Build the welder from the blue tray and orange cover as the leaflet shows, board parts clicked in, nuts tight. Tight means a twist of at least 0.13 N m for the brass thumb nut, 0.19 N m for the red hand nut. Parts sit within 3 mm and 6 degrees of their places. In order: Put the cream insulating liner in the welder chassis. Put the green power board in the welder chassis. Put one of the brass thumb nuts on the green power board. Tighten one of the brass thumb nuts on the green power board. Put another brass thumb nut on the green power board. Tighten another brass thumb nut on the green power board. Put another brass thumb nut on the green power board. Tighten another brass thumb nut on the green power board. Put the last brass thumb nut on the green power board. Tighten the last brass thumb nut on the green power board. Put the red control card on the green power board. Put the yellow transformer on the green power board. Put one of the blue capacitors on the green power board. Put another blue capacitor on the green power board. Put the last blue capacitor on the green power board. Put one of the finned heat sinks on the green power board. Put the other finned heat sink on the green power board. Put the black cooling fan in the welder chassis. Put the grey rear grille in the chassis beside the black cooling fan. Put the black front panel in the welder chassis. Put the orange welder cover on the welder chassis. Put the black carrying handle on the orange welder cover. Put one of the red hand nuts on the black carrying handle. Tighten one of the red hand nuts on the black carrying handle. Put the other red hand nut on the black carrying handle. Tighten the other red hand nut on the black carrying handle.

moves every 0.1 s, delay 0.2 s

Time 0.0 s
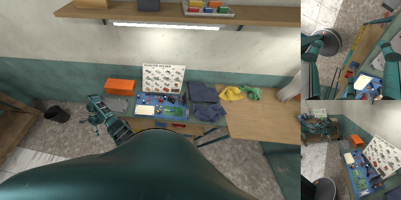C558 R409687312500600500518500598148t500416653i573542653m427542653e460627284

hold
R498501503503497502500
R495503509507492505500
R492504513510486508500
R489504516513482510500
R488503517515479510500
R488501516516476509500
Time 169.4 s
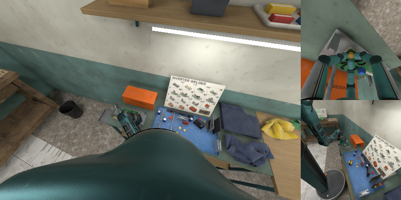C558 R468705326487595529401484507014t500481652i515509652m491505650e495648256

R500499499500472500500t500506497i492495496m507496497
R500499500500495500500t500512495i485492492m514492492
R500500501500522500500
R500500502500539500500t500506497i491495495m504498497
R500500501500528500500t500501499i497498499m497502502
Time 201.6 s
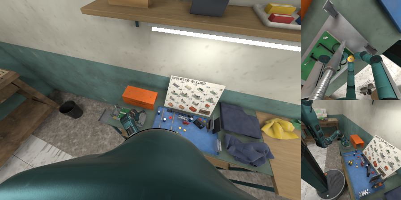C558 R468706325507600502493502400020t500482652i516509653m484509652e498649250

Rt500506497i491495495m508495496
Rt500519490i476486483m523487484
Rt500529480i464479467m535480469
Rt500532477i462478463m537479465
R501500500500501500500t500529480i464479467m534480470
R501499500500507500500t500523486i470482476m528484479
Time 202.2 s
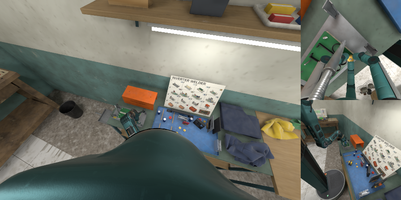C558 R468706325507600502493502400011t500486652i512507652m488507651e498649250

R501499500500513500500t500521487i471483478m526485480
R500499500500516500500t500525484i468481473m530483476
R500499500500515500500t500523486i470482476m528484478
R500499501500509500500t500527483i467481472m531482474
Rt500529480i464479467m534480470
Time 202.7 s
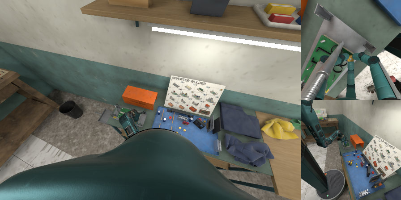C558 R469706325507600501480502402011t500486651i512507652m488507651e497649252

R500499500500501500500t500530479i463478465m536479468
hold
hold
hold
hold
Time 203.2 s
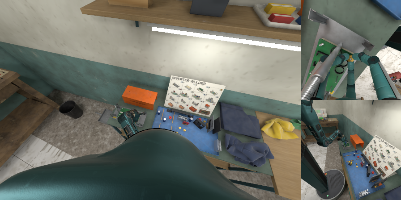C558 R468706325507600500469502405011t500486651i511507652m488507651e496649253

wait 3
Rt500517491i479487486m520488487
Rt500499500i499500500m501500500
Ri501500500m499500500
R500499500t500499500i501501500m499501500
Rt500500499i500500499
Rm500500499
R500500500500493500500
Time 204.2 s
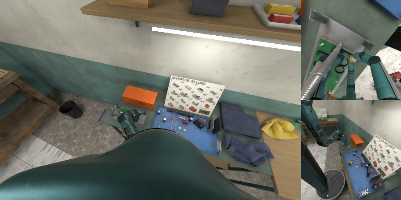C558 R468705325507600500469502405016t500483652i514508653m486508652e496649253

R500500500500480500500
R500500500500478500500t500502501m498501501
R500500500501488500500t500504499i491495496m506496497
Rt500515492i477487485m521488487
Rt500517489i475485482m524486483
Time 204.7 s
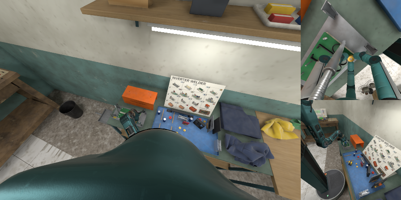C558 R468705325507600502492502400017t500484652i514508652m485509652e498649251

R499500501500504500500t500518489i475485481m524486483
R499499501500510500500t500519489i473484480m525485482
R499499500500515500500t500520488i471483478m527484480
R499499501500516500500t500523485i468481473m530482476
R500499501500513500500t500526483i465480469m532481472
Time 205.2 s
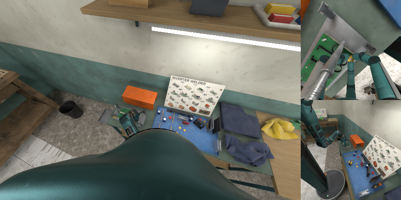C558 R468706325508600501484502401011t500486650i512507651m488507650e498649251

Rt500527481i464479466m533480470
hold
Rm533481471
hold
Rt500514492i479488486m519489488
Rt500499500i499500500m501500500
R500499500500493500500i500500501m501500500
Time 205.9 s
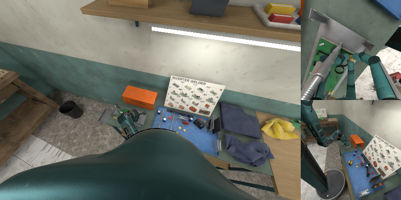C558 R468706325508600500470502405011t500486650i512507651m488507650e496649253

R500500500500480500500i499500500m501500500
R501501500500479500500t500508497i485491491m513493493
R501500500500489500500t500520489i470483477m527485480
Rt500524485i466480471m532481473
Rt500523486i469482474m531482475
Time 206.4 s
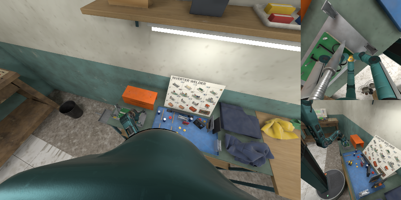C558 R468706325508600502492502400013t500485650i513507652m487507651e498649251

R500500501500504501500t500519489i473485480m526485481
R500500501500510501500t500522487i470483476m530483477
R500500501500515500500t500524484i467481471m533481472
R500500501500516499500t500527482i464479467m536479468
R500500501500513500500
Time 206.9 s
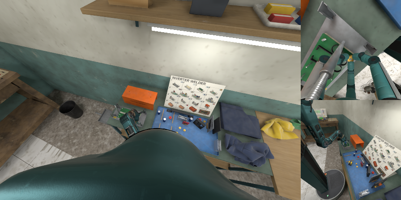C558 R468706325507600501484502401011t500486650i512507651m488507651e498649251

Ri464479466
Rt500525483
hold
hold
hold
Rt500519488i470483476m529483477
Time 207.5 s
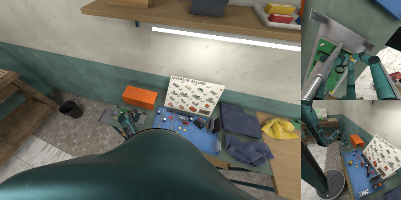C558 R468706325507600500470502405011t500487649i512507651m488507650e496649254

Rt500507497i489494494m511494494
R500500500500498500500t500499500i500500501m500500501
R500501500500487500500i499500500m501500500
R500501499500477500500t500499501i494496497m505497498
R500501499500483500500t500513494i477487485m521488487
Rt500525485i465480470m533481473
Rt500527483i465480469m533481471
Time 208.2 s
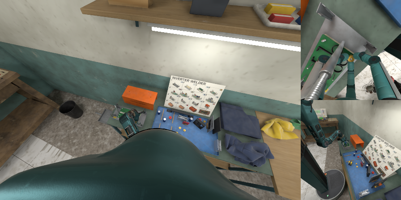C558 R468706325507600501488502401015t500484650i514508653m487508652e498649251

R500500501500501500500t500521487i472483477m527484479
R500500501500506500500t500520489i473484480m525485482
R500500501500513500500i473484480
R500500501500516500500t500521487i472483477m527484479
R500500501500515500500t500524485i469481474m530482475
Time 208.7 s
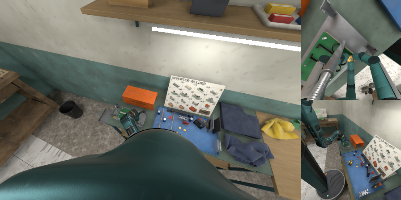C558 R468706325507600501489502401011t500485650i512507651m488507651e498649251

R500500501500509500500t500527482i466480469m533480470
Rt500528481i465479467m534479468
Ri465479467m534479468
Ri465479468m534479469
Rt500522486i472483477m527483478
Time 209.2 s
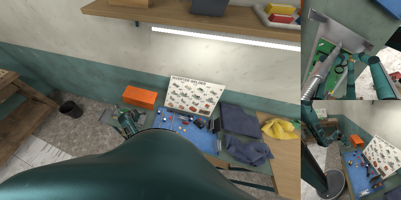C558 R469706325507600500470502405011t500486650i511507651m488507651e496649253

Rt500508496i489494494m510494494
Rt500499500i501500500m500500501
Rm501500500
Rm501500500
R500501500500501499500i498499499
Rm502499499
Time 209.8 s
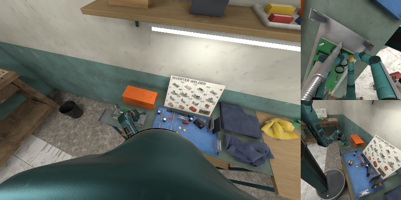C558 R468706325507600500470502405015t500484650i514508652m486508652e496649253

R500501500500500500500i497498499
Rt500502500
R500500500500499500500m502499498
R500500500501492499500t500502499i496498498m503498498
R500500500502485498500
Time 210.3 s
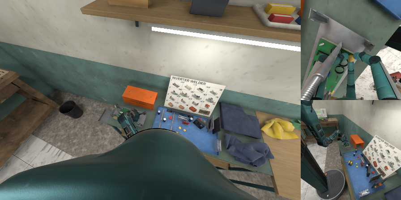C558 R468706325507600500470502405015t500484651i514508652m486508652e496649254

R500499500502482498500i495497498
R500499500502482499500t500501500i494496497m505497498
R500499500501488500500t500510496i483490490m515491491
Rt500518490i474485481m524486483
Rt500520488i472484478m526485480
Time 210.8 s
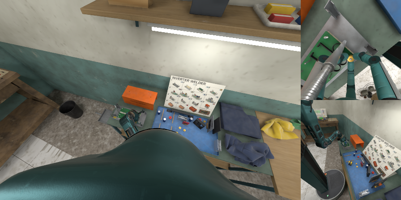C558 R468706325509599505497505400014t500484651i513508652m487508651e499649250

R500500501500501500500t500521487i471483476m527484479
R500499501500509500500t500523486i468481473m530483476
R500499501500517500500t500525483i465480468m533481471
R500500501500520500500t500527482i464479466m534480470
R500500501500519500500
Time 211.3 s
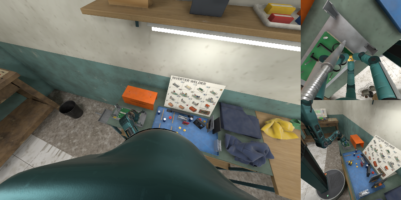C558 R468706325509599504489505401011t500486650i512507651m489507650e499649250

R500499501500512500500m533481470
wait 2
Rt500520488i470483476m527485479
Rt500507497i489493494m510494495
Rt500499500i499500500m501500500
Rt500501500
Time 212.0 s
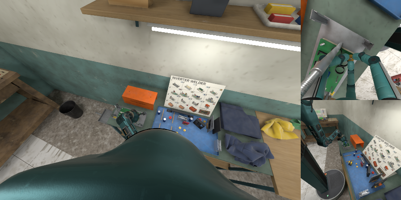C558 R468706325510599502468506405010t500486649i512507651m489506650e496649253

Rt500501499i499499499m501499499
hold
Rt500502499
Rm503498498
Ri496498498
R501501500t500503499m504498498
hold
R500501500i495497498m504497498
Rm505497498
hold
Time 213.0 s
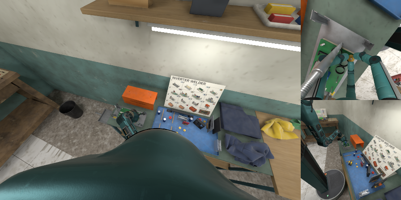C558 R468706325510599502468505405014t500485650i514508652m487508651e496649253

Rt500504499i494497498m505497498
R500501500500496500500t500504498m506497497
R501501500500487500500i494496497
R501501500500481500500m506496497
R501501500500480500500i493496497
R501500500500484500500t500507497i484491491m513492493
R501500500500492500500t500518490i471483478m526485481
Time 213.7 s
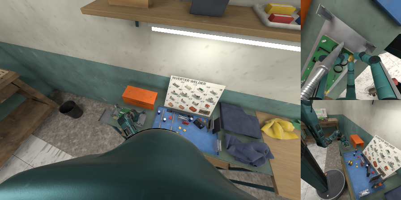C558 R468706325510599503480505402014t500485650i514508652m487507651e498649251

Rt500527482i462478464m536479467
Ri463479465
R500501500500505500500i463479466
R500501500500513500500t500523485
R500502501499518500500m535480469
